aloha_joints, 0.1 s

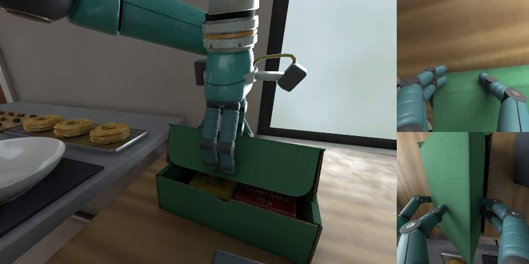R joints 115 22 -95 88 92 -70 -85, 457 82 134, 22 -2 -97, -97 8 -23, 60, tips 0 -38 146, 12 39 147, -12 39 147. L joints 92 35 -81 59 -88 79 -61, 590 123 63, -1 0 -100, -24 -97 0, 60, tips 0 39 145, 12 -38 147, -12 -38 147. Torso joints 471. Base. Head 21 21. Camera 194 34 261, 87 34 -36, 37 -93 0
[1.598, 0.608, -1.412, 1.025, -1.539, 1.384, -1.069, 0.48, 0.000, 0.039, 0.145, 0.012, -0.038, 0.147, -0.012, -0.038, 0.147, 2.006, 0.383, -1.660, 1.538, 1.600, -1.229, -1.491, 0.48, 0.000, -0.038, 0.146, 0.012, 0.039, 0.147, -0.012, 0.039, 0.147, 0.471, 0.000, 0.000, 0.000, 0.374, 0.367]

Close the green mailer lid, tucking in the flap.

[1.598, 0.606, -1.412, 1.022, -1.539, 1.383, -1.071, 0.48, 0.000, 0.039, 0.146, 0.012, -0.038, 0.147, -0.012, -0.038, 0.147, 1.999, 0.381, -1.668, 1.530, 1.582, -1.219, -1.490, 0.41, 0.000, -0.034, 0.145, 0.012, 0.034, 0.146, -0.012, 0.035, 0.146, 0.471, 0.000, 0.000, 0.000, 0.372, 0.368]
